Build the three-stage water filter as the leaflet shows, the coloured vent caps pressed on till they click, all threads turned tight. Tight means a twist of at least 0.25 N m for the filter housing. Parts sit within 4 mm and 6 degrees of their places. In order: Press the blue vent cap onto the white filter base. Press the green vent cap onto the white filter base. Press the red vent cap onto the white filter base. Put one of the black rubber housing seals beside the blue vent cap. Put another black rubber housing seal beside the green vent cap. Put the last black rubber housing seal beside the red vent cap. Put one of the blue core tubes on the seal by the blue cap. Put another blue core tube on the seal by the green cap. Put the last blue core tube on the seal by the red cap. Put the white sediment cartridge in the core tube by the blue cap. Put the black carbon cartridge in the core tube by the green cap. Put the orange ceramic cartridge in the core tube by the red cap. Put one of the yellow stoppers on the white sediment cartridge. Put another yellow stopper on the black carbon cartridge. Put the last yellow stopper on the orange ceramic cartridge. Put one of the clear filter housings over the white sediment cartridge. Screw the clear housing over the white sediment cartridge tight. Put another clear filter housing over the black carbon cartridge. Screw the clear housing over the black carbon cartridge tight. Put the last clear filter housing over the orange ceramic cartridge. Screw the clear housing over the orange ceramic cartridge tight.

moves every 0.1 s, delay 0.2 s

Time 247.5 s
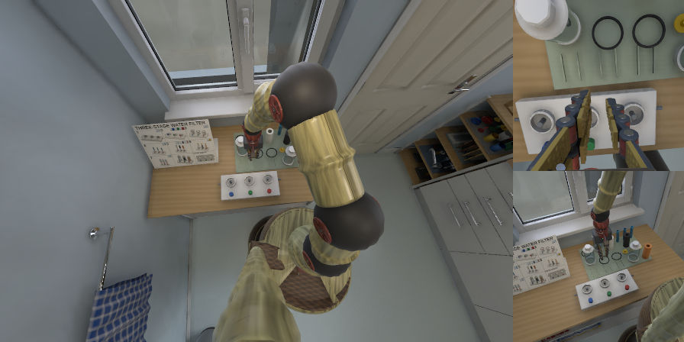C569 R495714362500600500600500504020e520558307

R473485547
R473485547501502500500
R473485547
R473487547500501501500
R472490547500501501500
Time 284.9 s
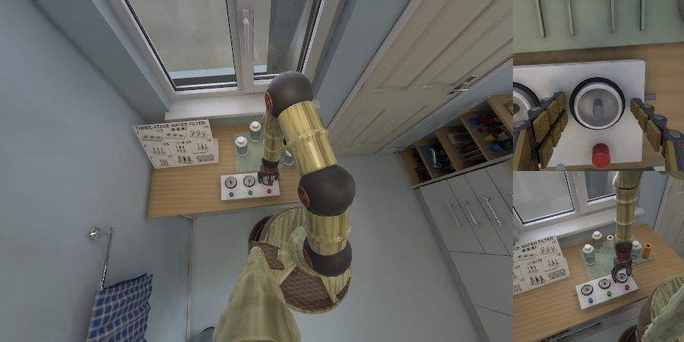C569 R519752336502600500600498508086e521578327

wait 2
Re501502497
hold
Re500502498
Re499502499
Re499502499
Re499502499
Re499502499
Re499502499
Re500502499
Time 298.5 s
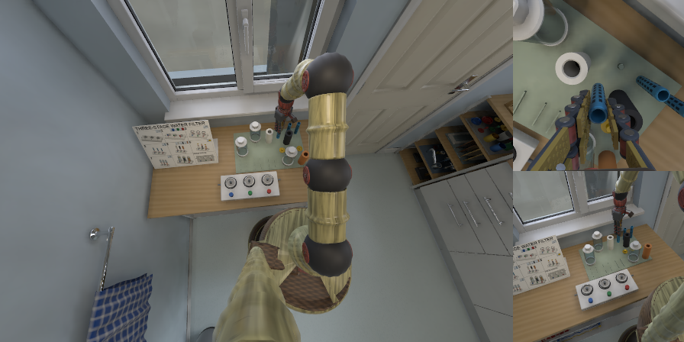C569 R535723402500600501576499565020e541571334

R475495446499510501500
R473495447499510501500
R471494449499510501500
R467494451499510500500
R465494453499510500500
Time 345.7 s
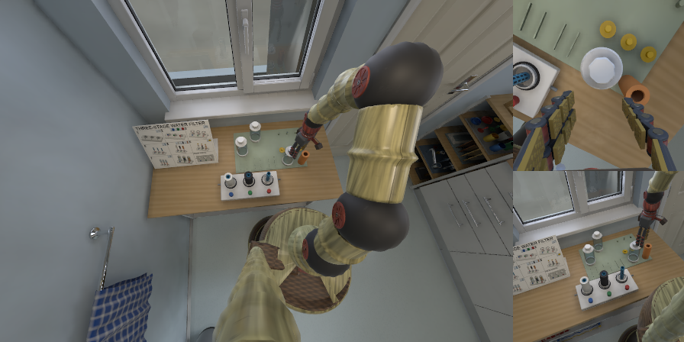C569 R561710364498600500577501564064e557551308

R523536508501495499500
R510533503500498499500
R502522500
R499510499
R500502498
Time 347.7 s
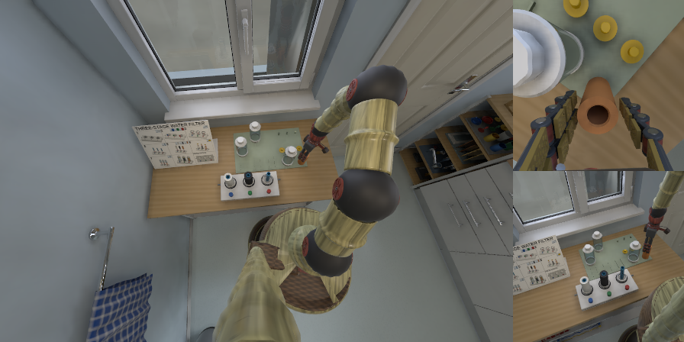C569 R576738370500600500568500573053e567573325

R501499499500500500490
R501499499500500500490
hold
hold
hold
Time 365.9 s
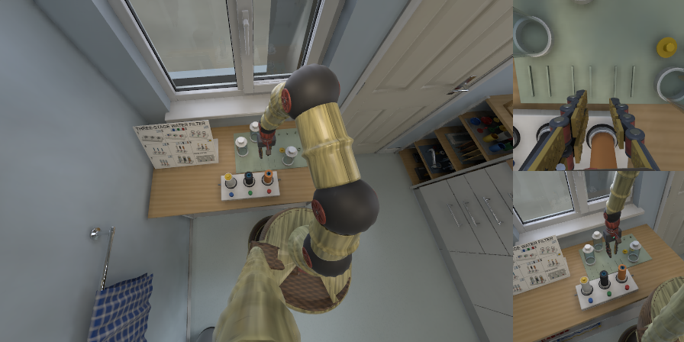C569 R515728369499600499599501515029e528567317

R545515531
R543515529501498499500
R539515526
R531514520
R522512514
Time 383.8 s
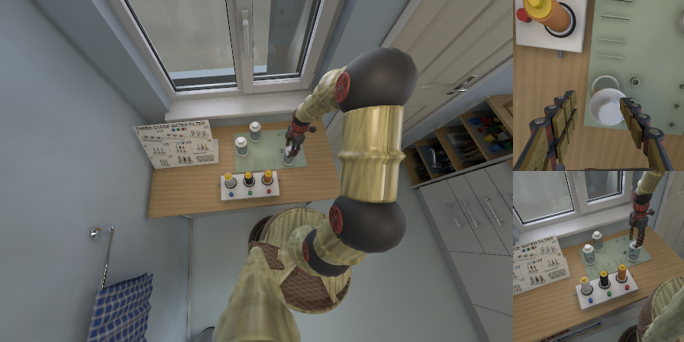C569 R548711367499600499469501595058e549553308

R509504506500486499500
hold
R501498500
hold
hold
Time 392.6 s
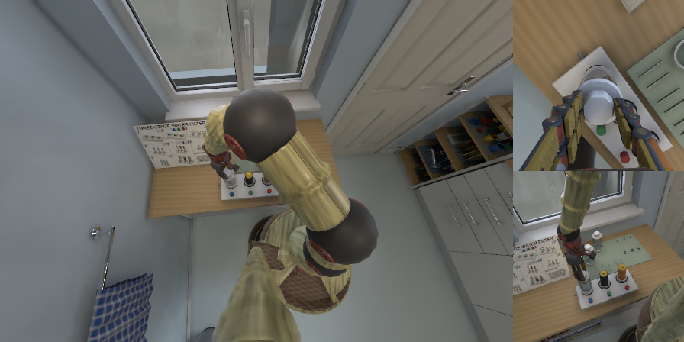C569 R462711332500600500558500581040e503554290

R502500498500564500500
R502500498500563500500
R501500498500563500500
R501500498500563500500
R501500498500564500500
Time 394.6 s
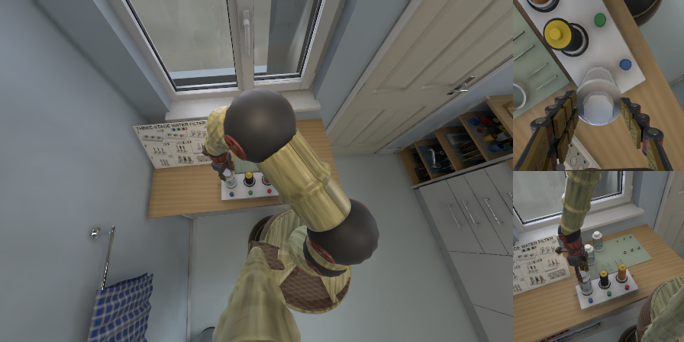C569 R462712332500600500465500406057e503555290

R501498499500439500500
R501498499500439500500
R501499498500439500500
R501499498500439500500
R501498499500439500500
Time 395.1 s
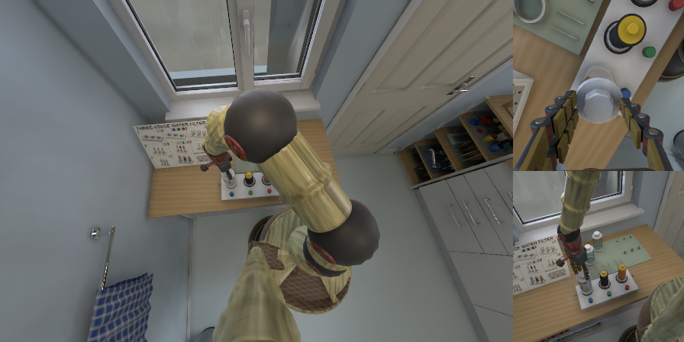C569 R462711332500600500564500423057e504554289

R501498499500439500500
R501498499500440500500
R501499499500440500500
R501498499500439500500
R501499499500439500500
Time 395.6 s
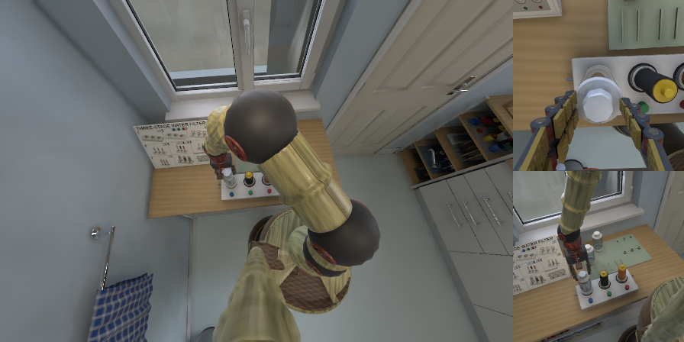C569 R462711331500600500598500519057e504554289

R501499499500439500500
R501499499500439500500
R501498499500439500500
R501498498500439500500
R501498498500439500500
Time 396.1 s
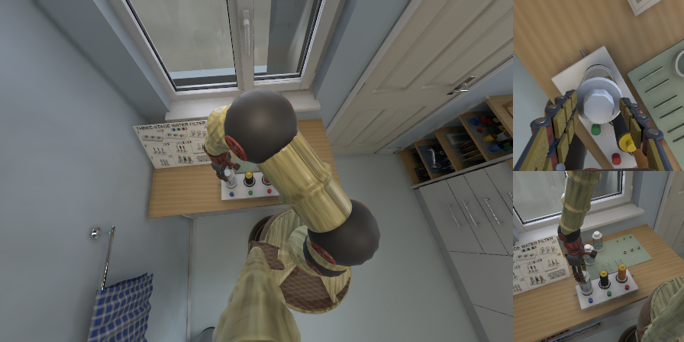C569 R462712332500600500530500595057e504555290

R501498499500439500460
R500498499500439500460
R500499499500443501460
R501499498500463501500
hold
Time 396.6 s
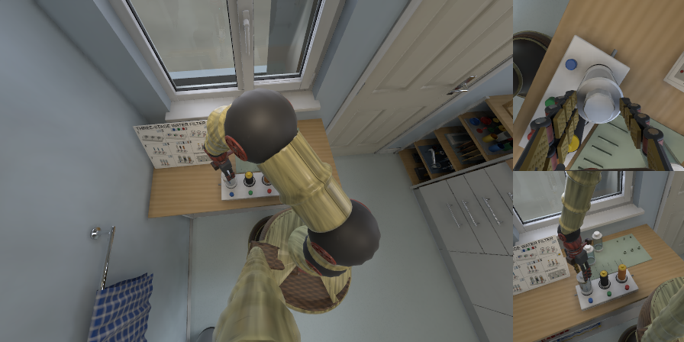C569 R462711332500600500430500572057e504555290

R501498499501498500460
R501498499501500500460
R502498499500500500490
R501498499500500500490
R501498499500500500490
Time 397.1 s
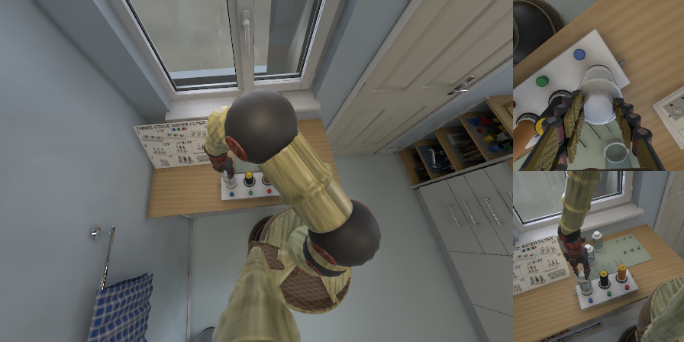C569 R462712332500600500411500545040e504554289

hold
hold
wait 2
R502498499500524500500
R502498499500548500500
R502499499500561500500
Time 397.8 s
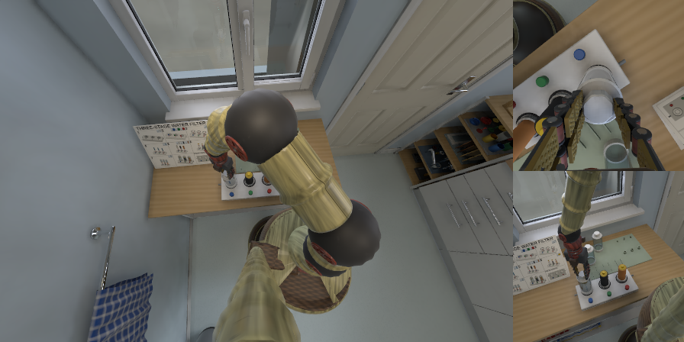C569 R462712332500600500411500545040e504555290

R502499498500561500500
R502499498500561500500
R502499498500561500500
R502499498500562500500
R502499498500562500500
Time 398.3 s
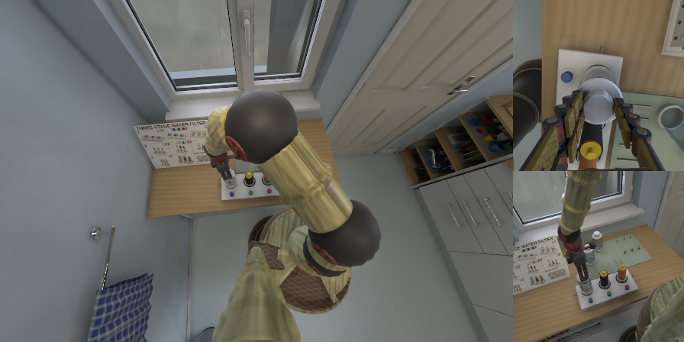C569 R462712332500600500485500599040e504555289

R502499498500562500500
R501499498500561500500
R501499498500561500500
R501499498500561500500
R501499498500561500500
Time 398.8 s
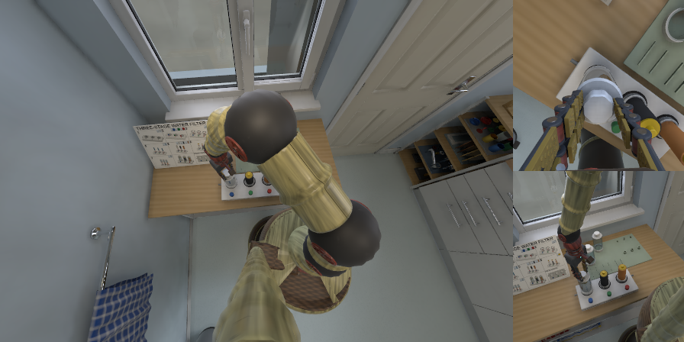C569 R462712332500600500580500560040e504555289

R501499498500561500500
R501499498500561500500
R501499498500561500500
R501499498500561500500
R501499498500561500500
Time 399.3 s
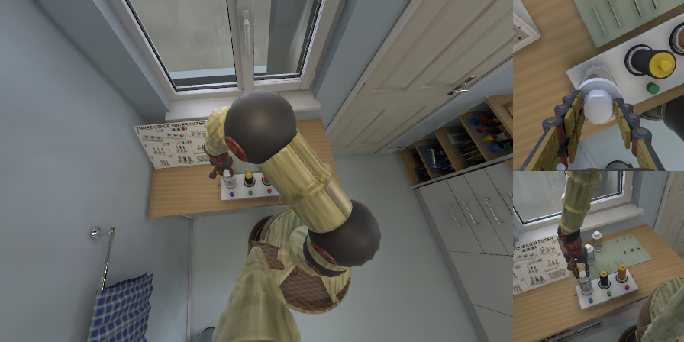C569 R462712332500600500591500459040e504555289

R501499498500561500500
R501499498500561500500
R501499498500561500500
R501499499500557500517
R501499499500537500500
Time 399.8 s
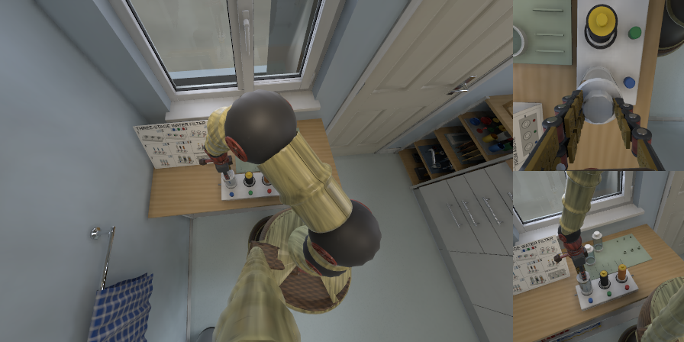C569 R462712331500600500507500400040e504555290

R501499499500515500500
hold
hold
hold
hold
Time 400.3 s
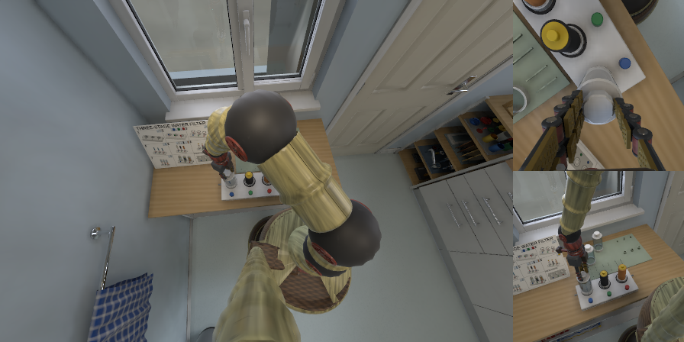C569 R462713332500600500454500411043e504555290

hold
R500497498500496500500
R500497498500477500500
R501497499500455500500
R501497499500442500500
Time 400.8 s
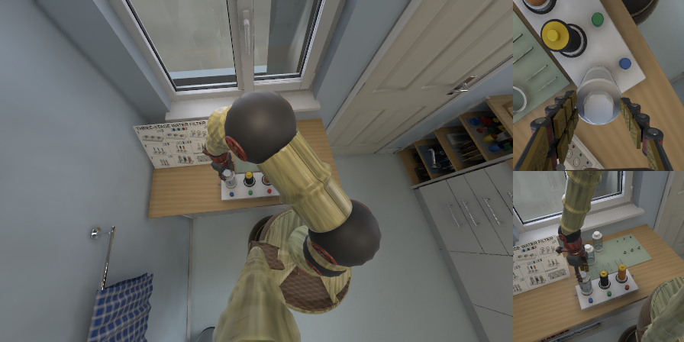C569 R462712332500600499456499410057e504555290

R501498499500439500500
R501498499500439501500
R501499499500439501500
R501498499500439500500
R501498498500439500500
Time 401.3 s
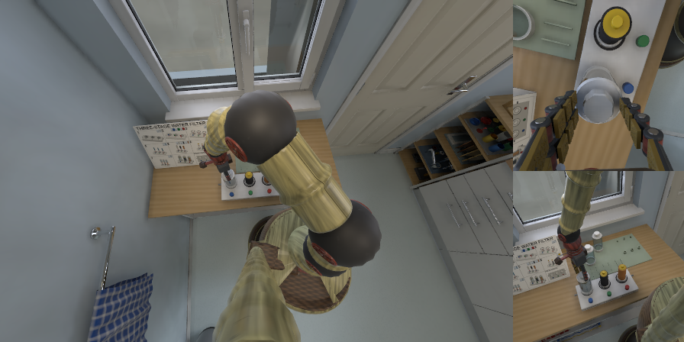C569 R462712332500600500546500411057e504555290

R501498498500439500500
R501499499500439500500
R501499499500439500500
R501499499500439500500
R501498499500439500500
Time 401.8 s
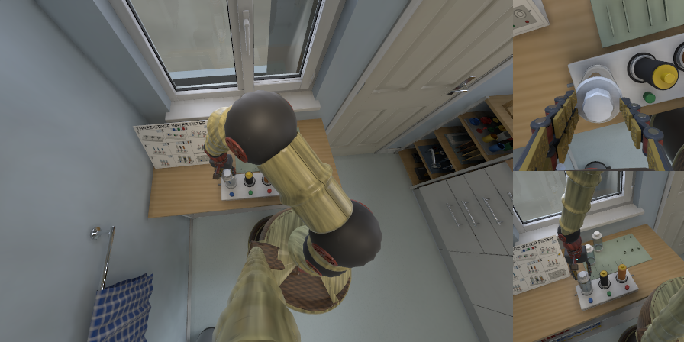C569 R462712332500600500600500498057e504555289

R501498499500439500500
R501498499500439501500
R501499499500439501500
R501499499500440500500
R501498499501440500500
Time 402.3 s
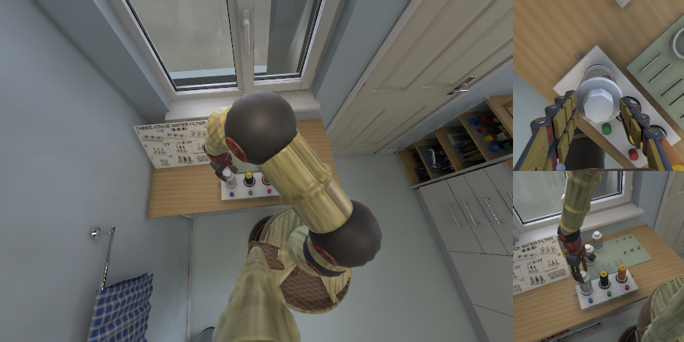C569 R462712332500600500549500587057e504555289

R500498498501439500500
R501498498500439500460
R501498499500439500460
R501498500500443500460
R501499499500463500500
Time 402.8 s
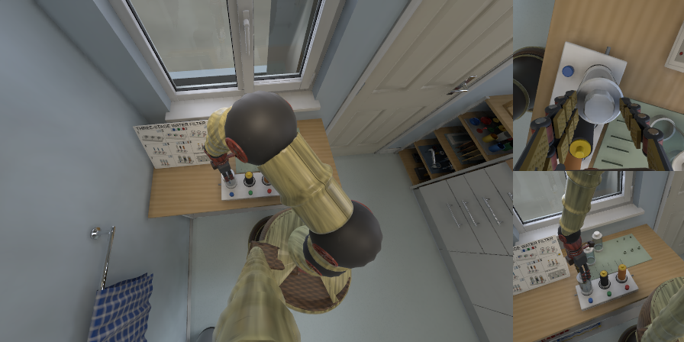C569 R462712331500600500448500585057e504555289

R501499498500485500500
R500498498500497500460
R500498499500500501460
R501498499500500500460
R502498498500501500490
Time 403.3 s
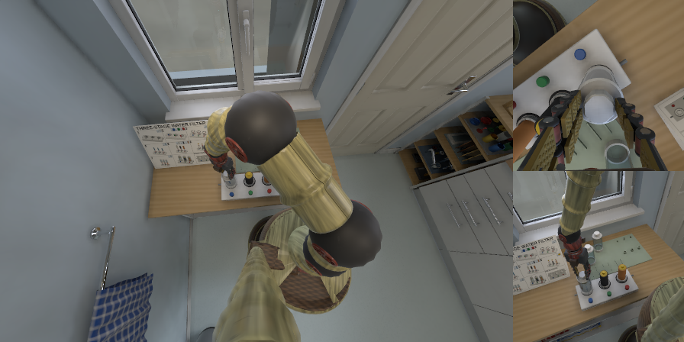C569 R462712332500600500411500545042e504555289

R502498498500500500490
R501498498500500500490
hold
hold
hold
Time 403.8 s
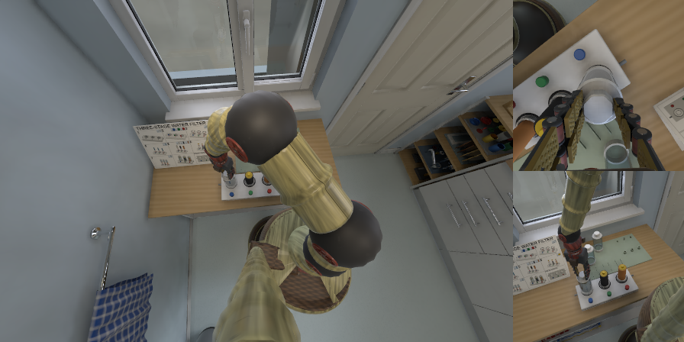C569 R462712331500600500411500545040e504555289

hold
R501498499500524500500
R502498499500548500500
R502499498500561500500
R501499498500561500500
R501499498500561500500
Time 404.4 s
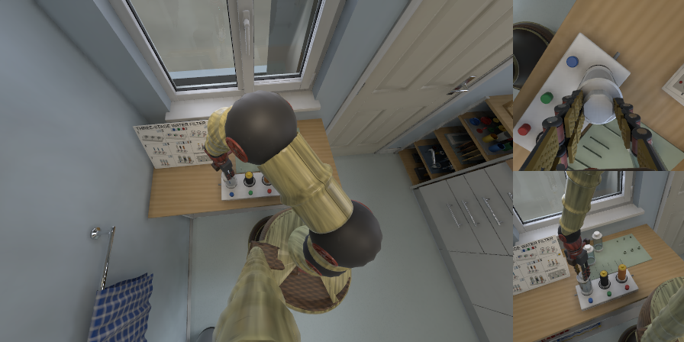C569 R462712332500600500437500578040e504555289

R501499498500561500500
R501499498500561500500
R501499498500561500500
R501499498500561500500
R501499498500561500500
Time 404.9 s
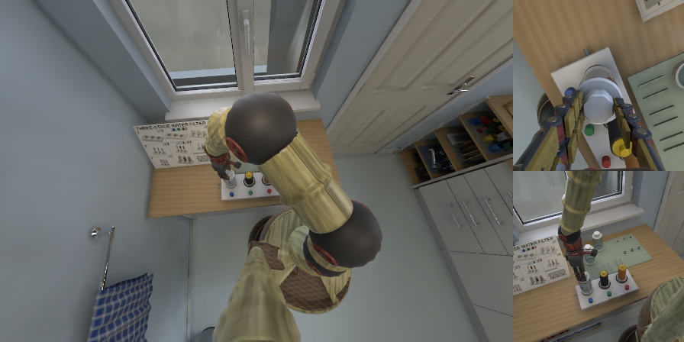C569 R462713332500600500538500592040e504556289

R501499498500561500500
R501499498500561500500
R501499498500561500500
R501499498500561500500
R501499498500561500500
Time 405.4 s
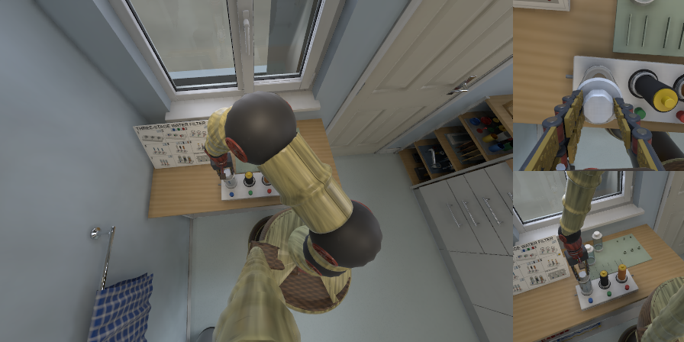C569 R462713332500600500599500511040e504556289

R501499498500561500500
R501499498500561500500
R501499498500561500500
R501499498500561500500
R501499498500561500500
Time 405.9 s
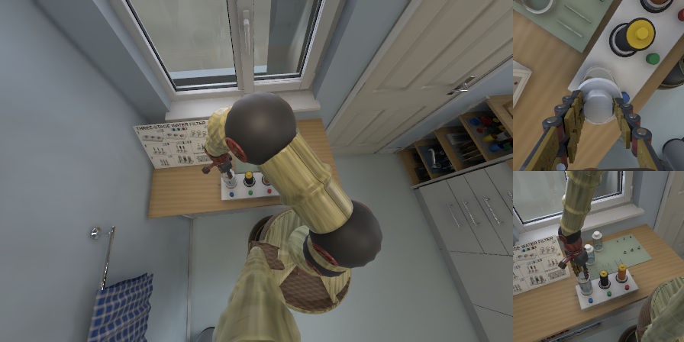C569 R462713332500600500557500418040e504556289

R501499499500561500500
R501499499500557500517
R501499499500537500500
R501499499500515500500
hold
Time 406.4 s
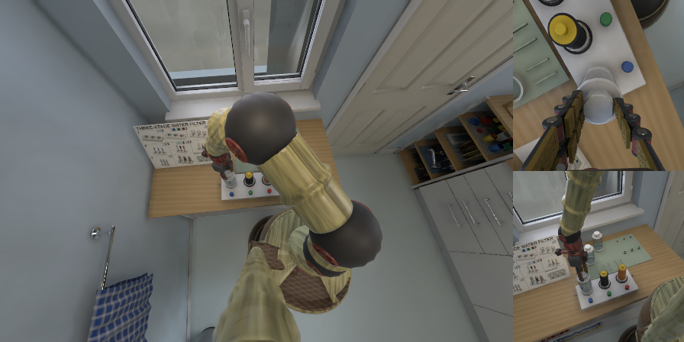C569 R462713332500600500459500409040e504556290

R501498499
hold
hold
hold
R500498498500496500500
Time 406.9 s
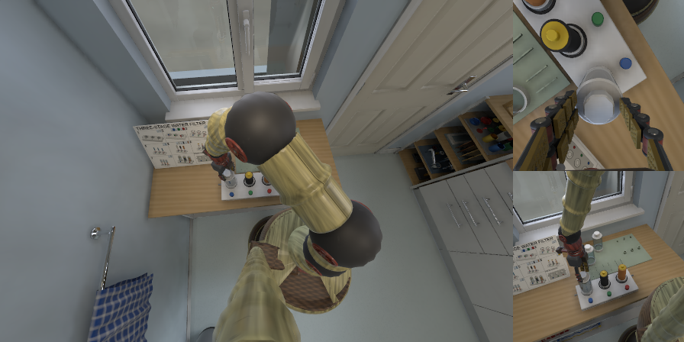C569 R462713332500600500454500411057e504556290

R501498499500476500500
R501497499500453500500
R501497499500441500500
R501497498500438500500
R501498499500438500500
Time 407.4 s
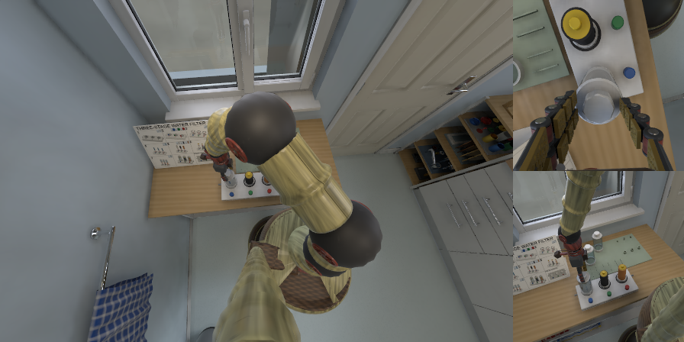C569 R462713332500600500496500400057e504556290

R501499499500438500500
R501499499500438500500
R501499499499438500500
R501498499500438500500
R501498499500438500500
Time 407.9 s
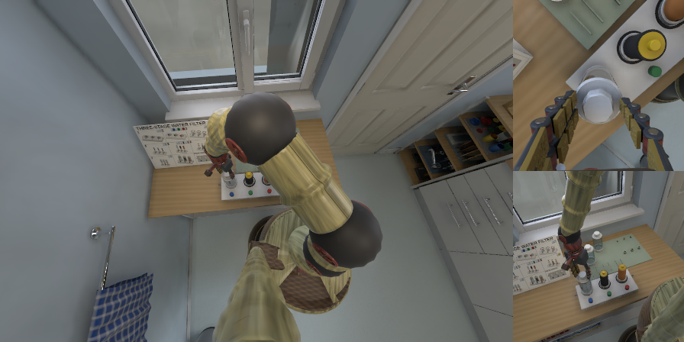C569 R462713332500600500586500450057e504556289

R501498498500438500500
R501499498500438500500
R501499499500438500500
R501499499500438500500
R501498499500438500500
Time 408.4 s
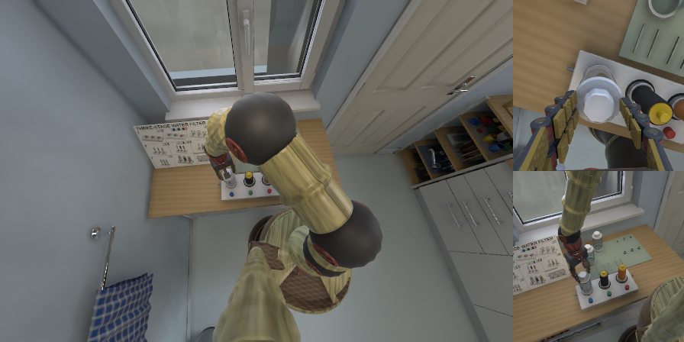C569 R462713331500600500585500553057e504556289

R501498499500438500460
R501498499500438500460
R500499499500442500460
R500499499500462500500
R501498499500484500460
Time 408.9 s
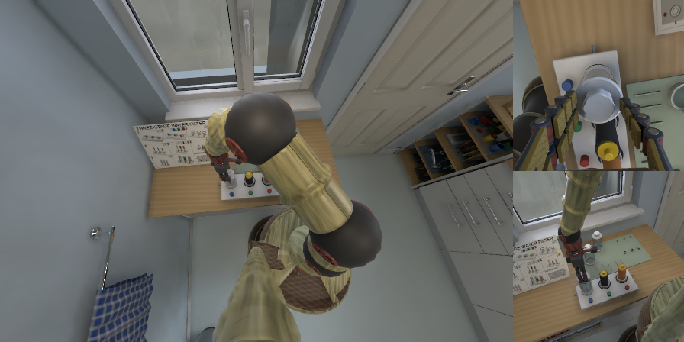C569 R462713332500600500492500600057e504556290

R501498499500497500460
R501498498500501500460
hold
hold
hold
